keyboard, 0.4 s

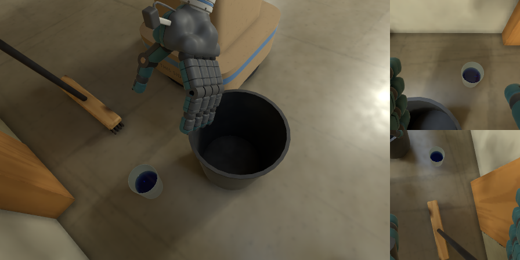R -439 125 433, 11 92 -37, -78 -15 -61, 156, tips 0 -96 181, 43 93 184, 14 93 184, -14 93 184, -43 93 184. L -82 376 277, -37 75 -54, -80 3 60, 142, tips 0 85 180, 43 -83 184, 14 -83 184, -14 -83 184, -43 -83 184. Camera 833, -6 88 47, 100 7 0

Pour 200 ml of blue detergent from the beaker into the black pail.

R> d4 r5 s6 k1 j1 L> a76 f26 s25 i4 e1 l1 z2
